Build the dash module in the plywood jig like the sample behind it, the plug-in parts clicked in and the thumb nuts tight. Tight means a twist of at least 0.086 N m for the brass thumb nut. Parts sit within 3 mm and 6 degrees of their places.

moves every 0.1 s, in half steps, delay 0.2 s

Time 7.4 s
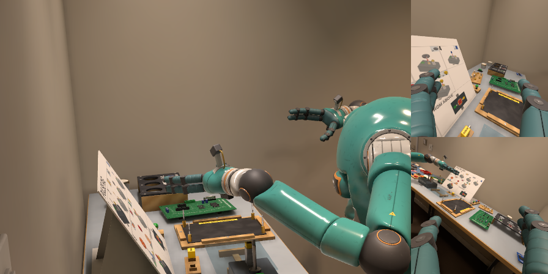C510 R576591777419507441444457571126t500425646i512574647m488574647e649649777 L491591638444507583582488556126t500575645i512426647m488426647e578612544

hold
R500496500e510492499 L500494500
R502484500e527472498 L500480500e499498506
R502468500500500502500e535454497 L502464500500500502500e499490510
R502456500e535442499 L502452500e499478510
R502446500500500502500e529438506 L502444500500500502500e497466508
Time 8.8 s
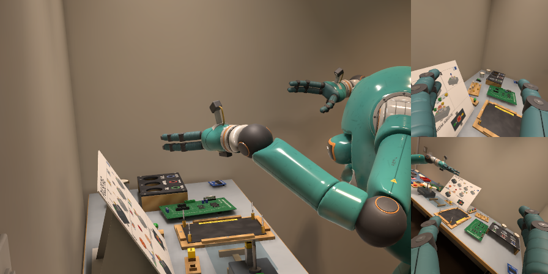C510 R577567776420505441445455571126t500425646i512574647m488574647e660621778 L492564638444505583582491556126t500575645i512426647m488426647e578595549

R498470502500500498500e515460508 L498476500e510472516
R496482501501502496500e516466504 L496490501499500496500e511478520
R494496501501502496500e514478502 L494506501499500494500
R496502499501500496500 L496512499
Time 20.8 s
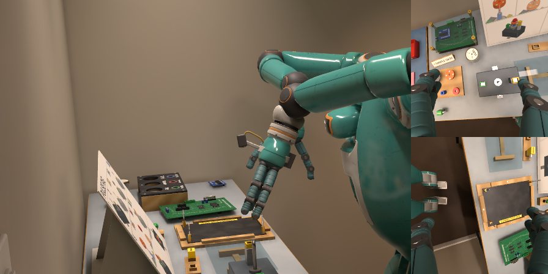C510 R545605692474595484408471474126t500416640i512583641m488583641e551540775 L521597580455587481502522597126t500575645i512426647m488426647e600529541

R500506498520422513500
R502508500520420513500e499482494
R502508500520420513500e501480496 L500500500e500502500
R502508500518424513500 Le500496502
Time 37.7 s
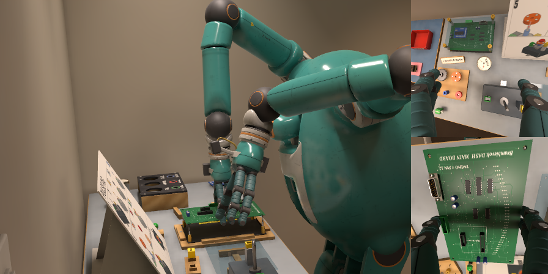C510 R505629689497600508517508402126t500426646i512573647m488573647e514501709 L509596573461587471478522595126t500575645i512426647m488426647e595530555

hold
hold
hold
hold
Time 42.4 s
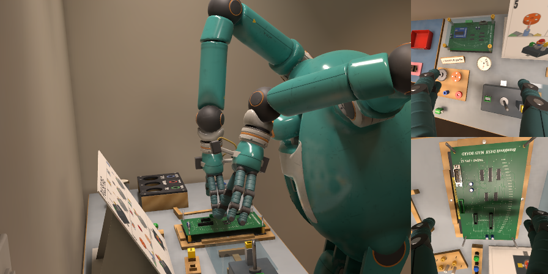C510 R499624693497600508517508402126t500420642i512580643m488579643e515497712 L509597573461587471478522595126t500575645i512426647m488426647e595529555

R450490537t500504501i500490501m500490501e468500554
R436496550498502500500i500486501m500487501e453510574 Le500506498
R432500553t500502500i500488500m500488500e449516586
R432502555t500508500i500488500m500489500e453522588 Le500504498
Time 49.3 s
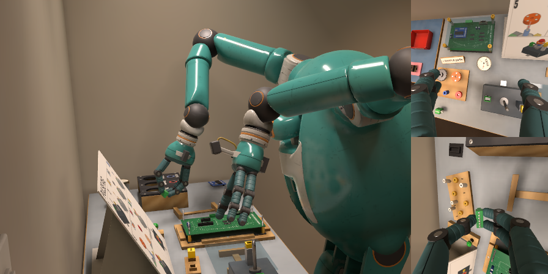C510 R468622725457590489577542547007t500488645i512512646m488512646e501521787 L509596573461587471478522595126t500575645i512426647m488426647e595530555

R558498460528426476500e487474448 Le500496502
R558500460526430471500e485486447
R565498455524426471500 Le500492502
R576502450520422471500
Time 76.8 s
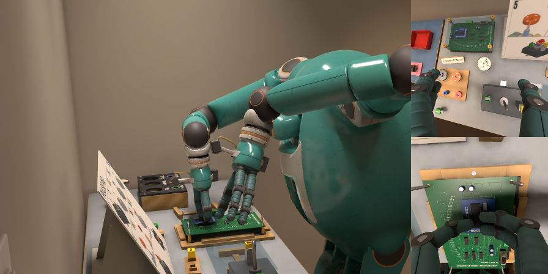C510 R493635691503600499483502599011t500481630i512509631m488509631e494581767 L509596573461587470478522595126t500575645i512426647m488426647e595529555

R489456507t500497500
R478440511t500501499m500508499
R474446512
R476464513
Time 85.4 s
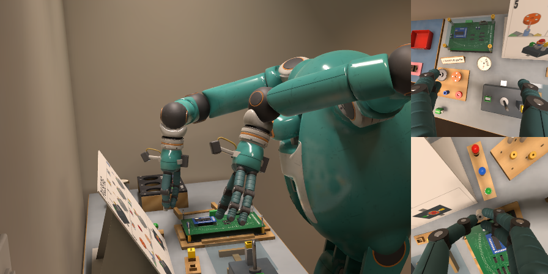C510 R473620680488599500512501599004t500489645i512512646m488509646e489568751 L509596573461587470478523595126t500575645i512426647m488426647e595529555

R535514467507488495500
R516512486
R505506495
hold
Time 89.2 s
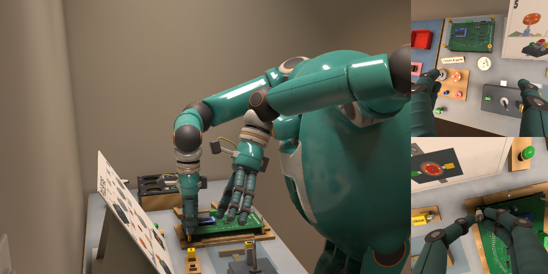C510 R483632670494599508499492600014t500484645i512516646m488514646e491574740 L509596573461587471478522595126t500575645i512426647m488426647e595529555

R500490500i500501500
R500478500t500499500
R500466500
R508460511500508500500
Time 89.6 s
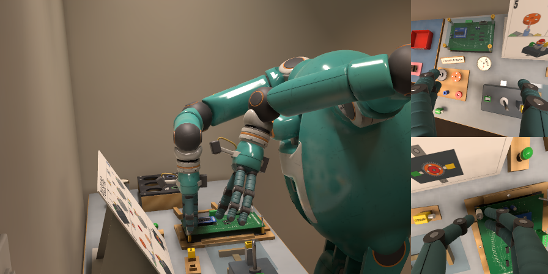C510 R483629670494599508499492600017t500482645i512517646m488516647e490573740 L509596573461587471478522595126t500575645i512426647m488426647e595529555

R524466532498522502500e491482533
R509478554496536501500e492480557
R466492570496546501500 Le500500500
R427498576494554501500
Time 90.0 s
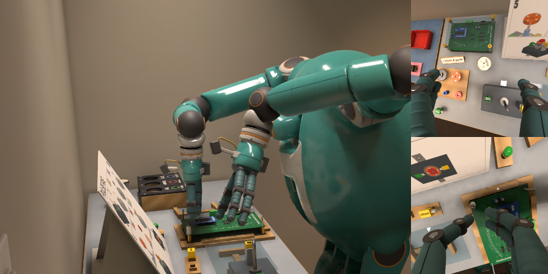C510 R486623676494600507514494599018t500482645i512517646m488516647e489568747 L509597573461587471478522595126t500575645i512426647m488426647e595529555

R413504574493560503500
R409500570493564503500
R408502566496566501500
R404500563498568500500
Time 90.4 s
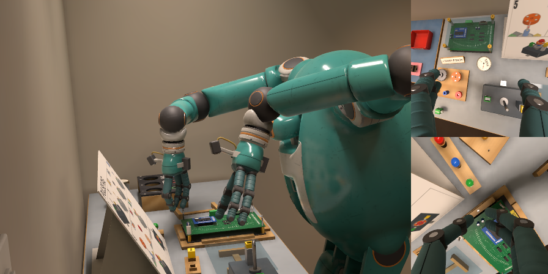C510 R469622692495600504554499584018t500482645i512517646m488516647e489568762 L508596573461587471478522595126t500575645i512426647m488426647e595530555

R402502561501566496500
R400502552503562494500
R395500544503560494500
R407512527503552494500
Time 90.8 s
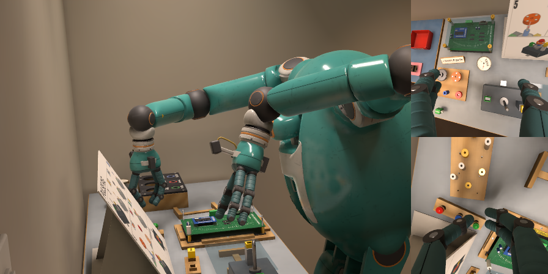C510 R445623706501600505590497543018t500482645i512517646m488516647e489567764 L509596573461587470478522595126t500575645i512426647m488426647e595529555

R428534508503542496500
R454546497502528500500
R478540495502516502500
R494526497502506502500
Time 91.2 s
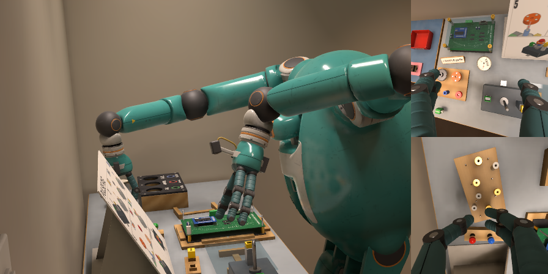C510 R432628709506600505598494518018t500482645i512517646m488516647e488566752 L509597573462587470478522595126t500575645i512426647m488426647e595529555

hold
hold
R502500500500500500500
hold
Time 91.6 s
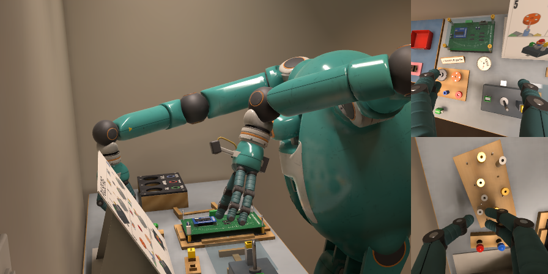C510 R431631709505600506599494515018t500482645i512517646m488516647e488568750 L509596573461587471478522595126t500575645i512426647m488426647e595529555

R500502500
R500506498
R502512498
R504516499
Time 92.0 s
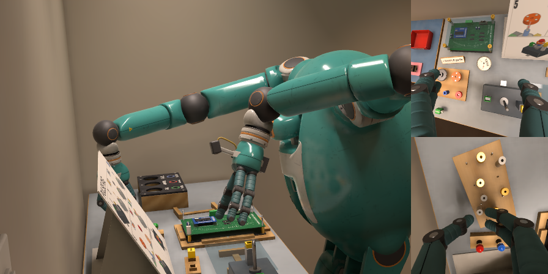C510 R431632709505600506599494515018t500482645i512517646m488516647e488568750 L509596573461587471478522595126t500575645i512426647m488426647e595529555

R502518498
R500518500
R500514500
R500510498
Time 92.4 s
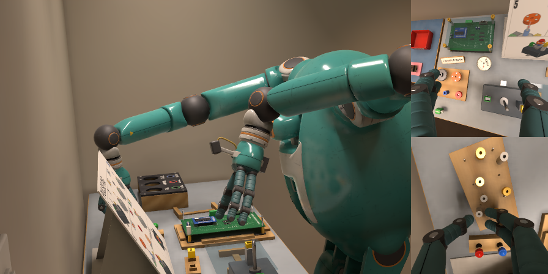C510 R432636709505600506599494515018t500482645i512517646m488516647e489570749 L509596573461587471478522595126t500575645i512426647m488426647e595529555

hold
R500502500
hold
hold
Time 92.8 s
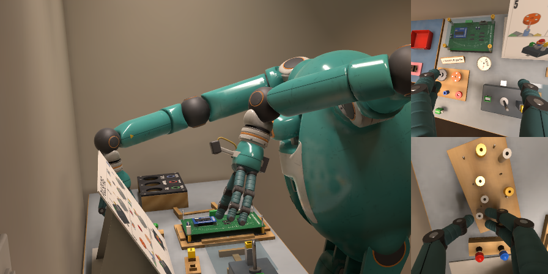C510 R432637708505600506599494515018t500482645i512517646m488516647e489570749 L509596573461587471478522595126t500575645i512426647m488426647e595529555

Rt500504500i500495500m500495500
hold
Rm500495500
Rt500504500i500495500m500496500
Rt500500501i500499500m500499500
Rt500503499i500498499m500497499
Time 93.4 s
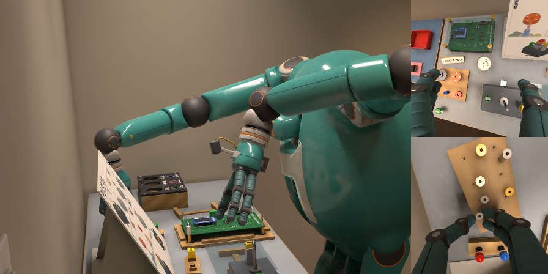C510 R432637708505600506599494515009t500486645i512512647m488511647e489570749 L509596573461587471478522595126t500575645i512426647m488426647e595529555

Ri500498499
Rt500503499i500497499m500497499
R500498500
R500494500
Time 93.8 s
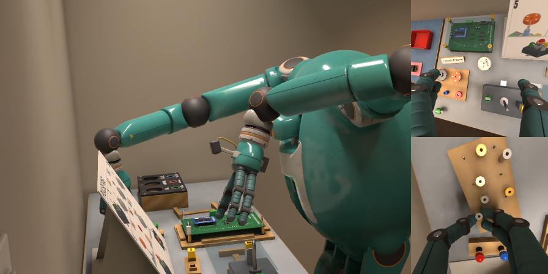C510 R432637708505600506599494515005t500488645i512511646m488509646e489570749 L509596573461587471478522595126t500575645i512426647m488426647e595529555

R500484500
R500476500
R502462498500496500500
R508446499500486500500
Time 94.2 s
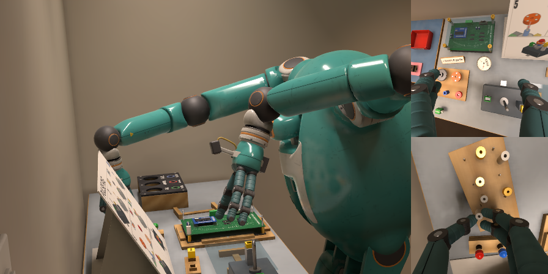C510 R432634708505600506599494515004t500488645i512511646m488508646e489569750 L509596573461587471478522595126t500575645i512426647m488426647e595529555

R527438496500466500500
R558444490498444500500
R583458487498428500500
R597478487498418500500
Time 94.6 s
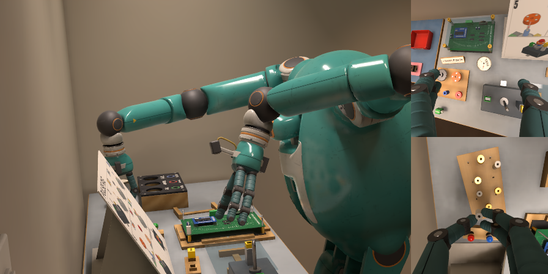C510 R440621707502600506590495544004t500488645i512511646m488508646e488564758 L509597573461587471478522595126t500575645i512426647m488426647e595529555

R603494484500414500500
R604500482500412500500
R604502482502416498500
R604504482502426498500
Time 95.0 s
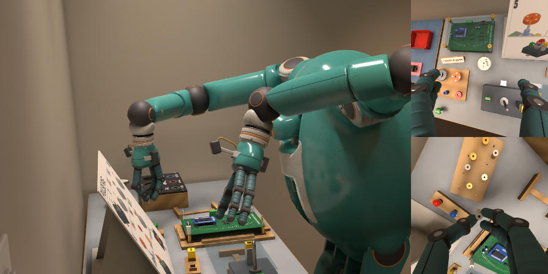C510 R462620703497600507546495589004t500488645i512511646m488508646e490564769 L509597573461587471478522595126t500575645i512426647m488426647e595529555

R589508484502442498500
R558514492500464498500
R529516496500484498500
hold
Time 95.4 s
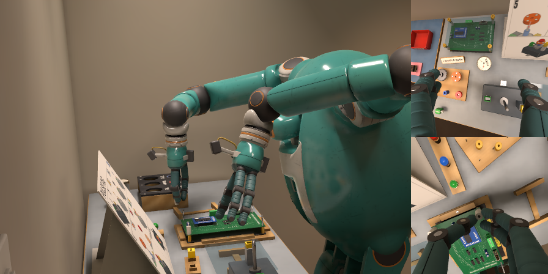C510 R477621701494600507512493599004t500488645i512511646m488508646e491565771 L509596573461587471478522595126t500575645i512426647m488426647e595529555

hold
R498500500500500500500
hold
hold
R500504500
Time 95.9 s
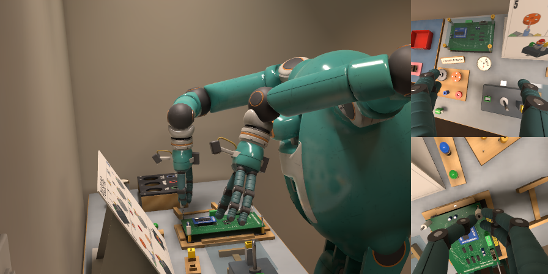C510 R478623701495600507510493599004t500488645i512511646m488508646e491566770 L509596573461587471478522595126t500575645i512426647m488426647e595529555

R500506500
R498508500
R498508500
R500510500
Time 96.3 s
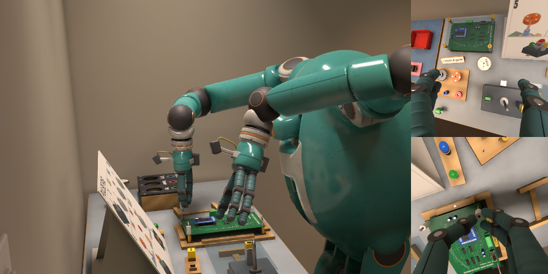C510 R478624701495600507510493599004t500488645i512511646m488508646e491567770 L509596573461587471478522595126t500575645i512426647m488426647e595529555

R500508500
R502506500
hold
R500502500
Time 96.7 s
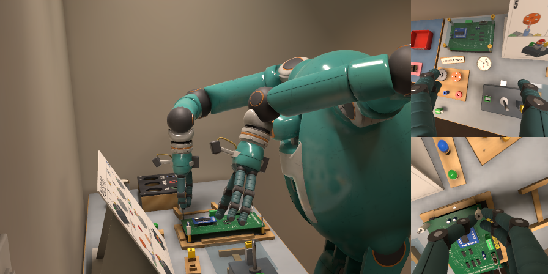C510 R478625701495600507510493599004t500488645i512511646m488508646e491567770 L509596573461587471478522595126t500575645i512426647m488426647e595529555

hold
hold
R500502500
R500506500
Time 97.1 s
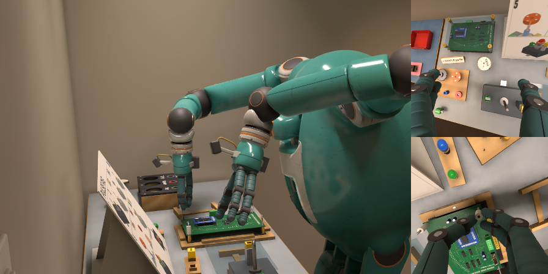C510 R478625701495600507510493599004t500488645i512511646m488508646e491567770 L509596573461587471478522595126t500575645i512426647m488426647e595529555

R500510500
R500514500
R500516500
R500516500
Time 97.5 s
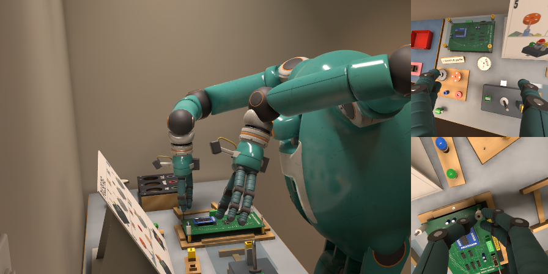C510 R478627701495600508510493599004t500488645i512511646m488508646e491568770 L509596573461587471478522595126t500575645i512426647m488426647e595529555

R498516500
R498516500
R498512500
R500508500
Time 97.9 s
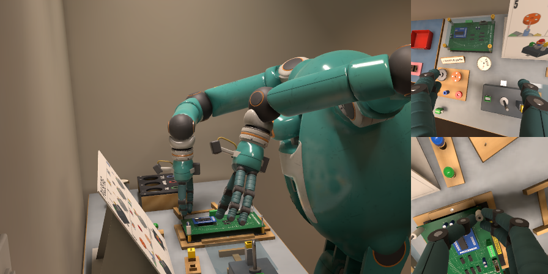C510 R478631701495600507510493599004t500488645i512511646m488508646e492570770 L509596573461587471478522595126t500575645i512426647m488426647e595529555

hold
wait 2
Rt500501500i500498499
Rt500499500i500499500
Rt500498500i500502500m500502500
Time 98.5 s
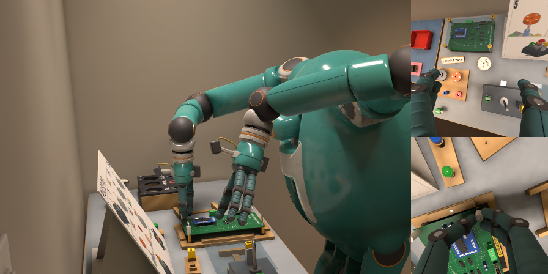C510 R478632701495600507510493599004t500488645i512511646m488508646e492571770 L509596573461587471478522595126t500575645i512426647m488426647e595529555

Rt500497500i500503500m500503500
Rt500496500i500504500m500505500
Ri500504500m500506500
Rt500497500m500506501
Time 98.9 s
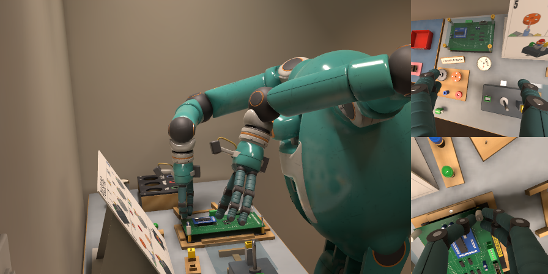C510 R478632701495600507510493599008t500486645i512513646m488509646e492571770 L509596573461587471478522595126t500575645i512426647m488426647e595529555

Ri500502500
R500496500m500503501
R500488500i500501500
R498476500
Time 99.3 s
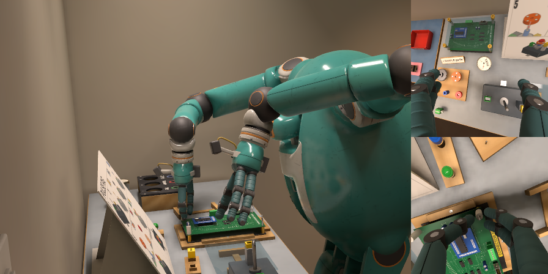C510 R478631701495600507510493599016t500483645i512516647m488516646e492571770 L509596573461587471478522595126t500575645i512426647m488426647e595529555

R496462501
R475458509500514498500
R434468521498536500500
R400484532498556500500
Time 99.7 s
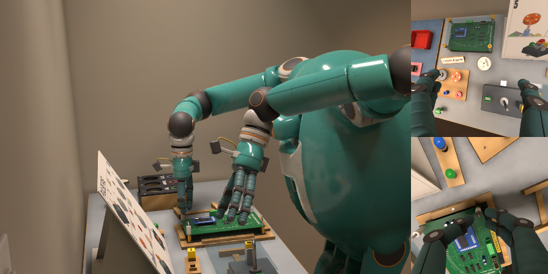C510 R476624701495600508514493599017t500482645i512517647m488516647e491567771 L509596573461587471478522595126t500575645i512426647m488426647e595529555

R386496536500572500500
R384502536500582500500
R384504536500584500500
R394516533502576500500
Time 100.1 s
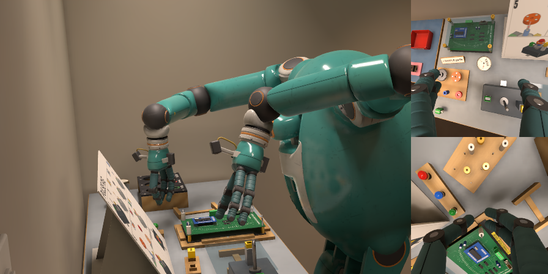C510 R457622708499600508553494585017t500482645i512517647m488516647e490565769 L509596573461587471478522595126t500575645i512426647m488426647e595529555

R411534528502564502500
R439544520502546502500
R468540510502526502500
R490528503502512502500
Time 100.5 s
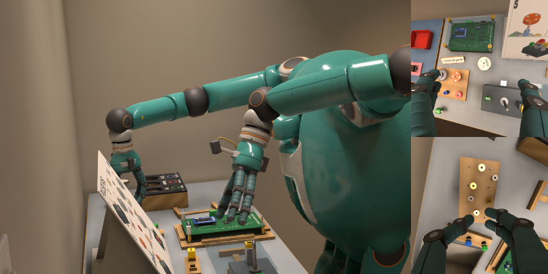C510 R436627715504600507588494546017t500482645i512517647m488516647e489566760 L509596573461587470478522595126t500575645i512426647m488426647e595529555

hold
hold
hold
hold
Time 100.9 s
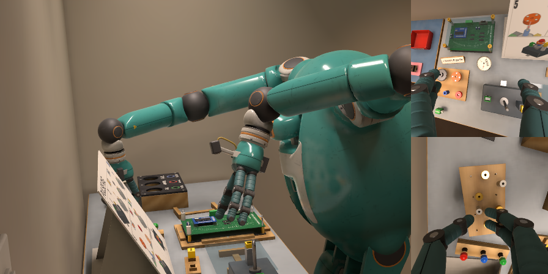C510 R433631716504600507592494539017t500482645i512517647m488516647e489568759 L509596573461587471478522595126t500575645i512426647m488426647e595529555

R500504498
R500510498
R500516500
R502520500
R502518500
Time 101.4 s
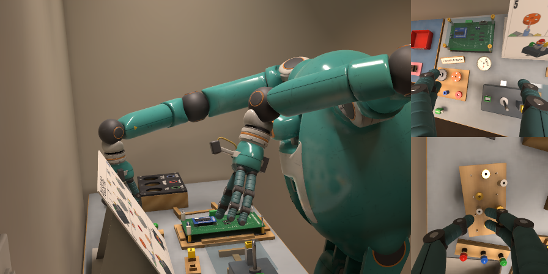C510 R433633715503600507592494539017t500482645i512517647m488516647e489569758 L509596573461587471478522595126t500575645i512426647m488426647e595529555

R500516500
R500512500
R500508500
hold
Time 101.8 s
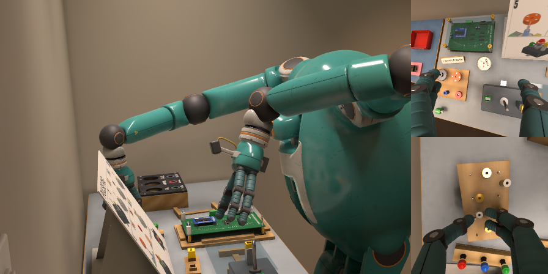C510 R434637715503600508592494539017t500482645i512517647m488516647e489570758 L509596573461587471478522595126t500575645i512426647m488426647e595529555

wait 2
Rt500504500i500495500m500495500
hold
Rt500504500i500495500m500495500
Rt500504500i500496500m500496500
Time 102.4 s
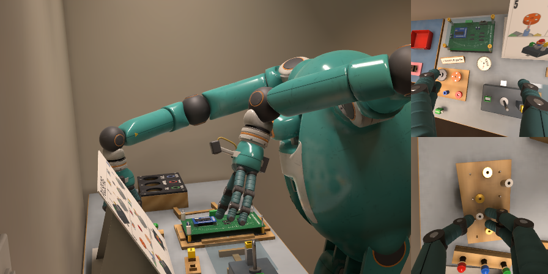C510 R434637715503600507592494539014t500484645i512515647m488515647e489570758 L509596573461587471478522595126t500575645i512426647m488426647e595529555

Rt500502499i500498499m500498499
Rt500503499i500497499m500497499
R500498500
R500494500
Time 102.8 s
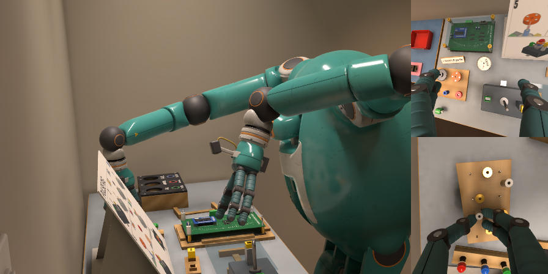C510 R434637715503600507592494539006t500488645i512511646m488510646e489570758 L509596573461587471478522595126t500575645i512426647m488426647e595529555

R500486500
R500476500
R502462498500496502500
R505446497497490504500
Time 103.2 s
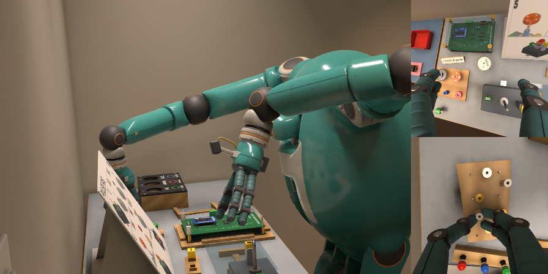C510 R434635715503600507592494539005t500488645i512511646m488509646e489569758 L509596573461587471478522595126t500575645i512426647m488426647e595529555

R520440491495482509500e502484541
R541446482494474517500
R560460476490470525500
R569476471490466529500
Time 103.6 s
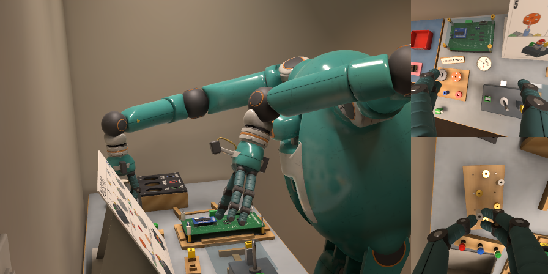C510 R437624714497600505588500548005t500488645i512511646m488509646e490565767 L509597573461587471478522595126t500575645i512426647m488426647e595529555

R575490468489462533500
R580496465489456535500
R584498463489452533500
R593498459494446531500
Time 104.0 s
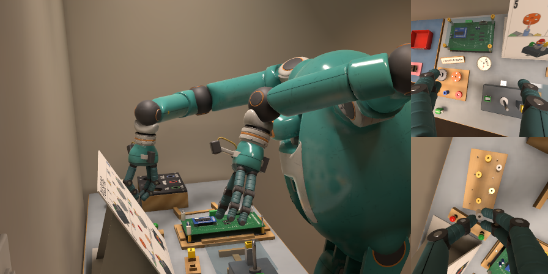C510 R451619707474596494569523568005t500488645i512511646m488509646e495566781 L509597573461587471478522595126t500575645i512426647m488426647e595529555

R601498454500438528500
R606498448512434512500i500497499
R604496448525434495500
R596494449533440484500
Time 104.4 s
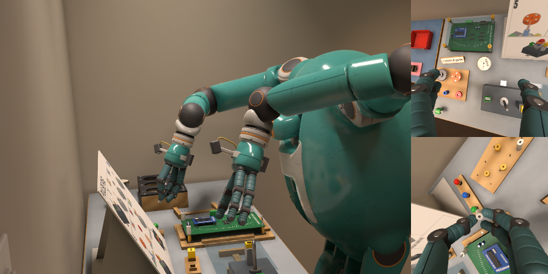C510 R474619696461589478524533591005t500488645i512511646m488509646e496568784 L509596574461587471478522595126t500575645i512426647m488426647e595529555

R592496452535446479500
R587496454536450475500
R587496456534454476500
R590496452529458480500
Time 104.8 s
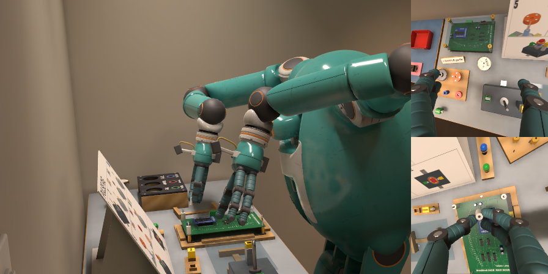C510 R492618687478597487490511599005t500488645i512511646m488509646e489564765 L509596573461587470478522595126t500575645i512426647m488426647e595529555

R589496454524462485500
R570496465515472492500
R544498478507486497500
R520500491502494498500
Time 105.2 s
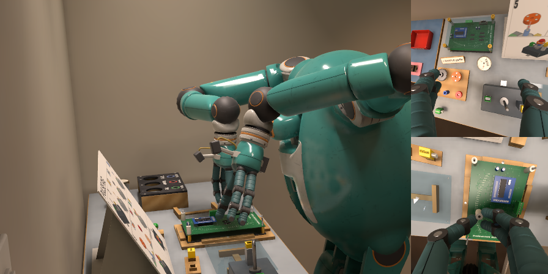C510 R512618677492600504460493591005t500488645i512511646m488509646e488563744 L509597573461587470478522595126t500575645i512426647m488426647e595529555

hold
R500500500
hold
B498500500
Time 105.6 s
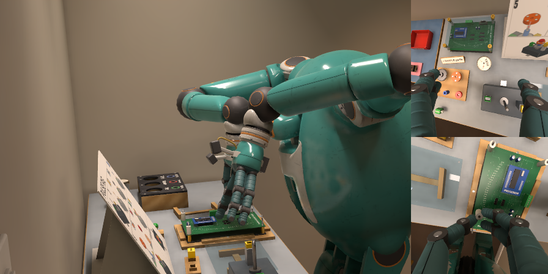C510 R514618676493600505458492590005t500488645i512511646m488509646e488563741 L509596573461587470478522595126t500575645i512426647m488426647e595529555

B489500500
B474500500
B462500499
B459500499
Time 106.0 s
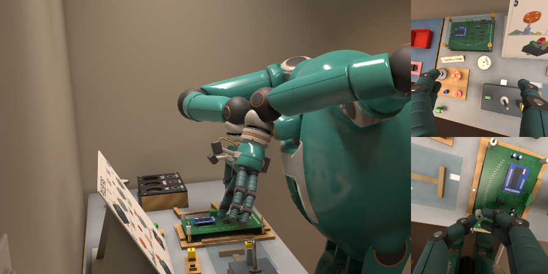C510 R520618677494600505458493590005t500488645i512511646m488509646e493563742 L514597574462588471478522595126t500575645i512426647m488426647e600529556

B467500500
B484500500
hold
hold
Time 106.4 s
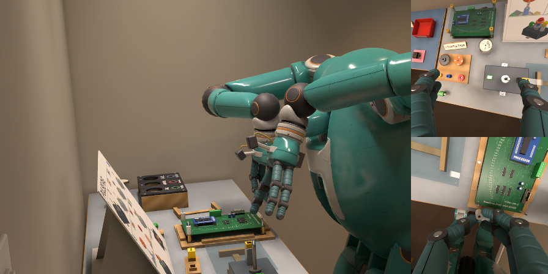C510 R534617679492600505458493590005t500488645i512511646m488509646e506563744 L528596577461587471478522595126t500575645i512426647m488426647e613529558

hold
hold
hold
hold
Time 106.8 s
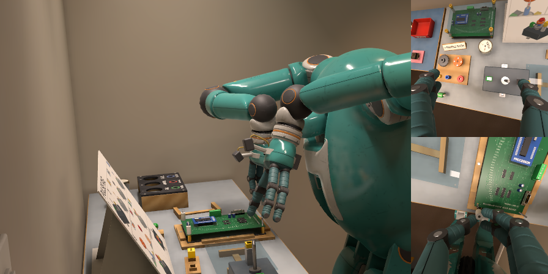C510 R532617679493600505458493590005t500488645i512511646m488509646e506563744 L526596577461587471478522595126t500575645i512426647m488426647e612529558

R498502500
hold
hold
R500520500500500502500
